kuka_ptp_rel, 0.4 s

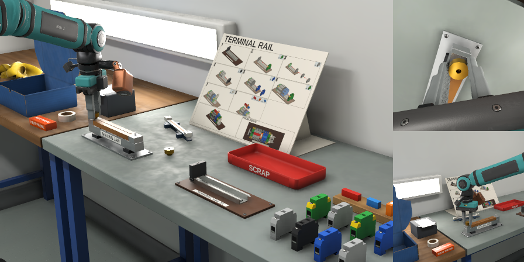R joints 3 1 108 0 71 87, 652 -33 73, 0 0 -100, 100 0 0, 25. Camera -1008 -910 635, 90 30 -32, 31 -95 -3

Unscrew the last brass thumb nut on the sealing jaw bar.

PTP_REL {A1 -0.02, A2 0.08, A3 -0.09, A4 0.01, A5 0.11, A6 -47.98}
GRIP(0.2)
